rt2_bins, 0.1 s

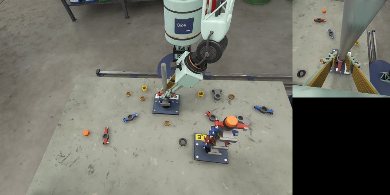R 700 -81 139, 0 -50 -86, -100 -1 0, 34. Camera 1156 -19 837, -51 -19 -84, -14 98 -14

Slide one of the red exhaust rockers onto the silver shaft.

0 128 128 128 129 128 128 172
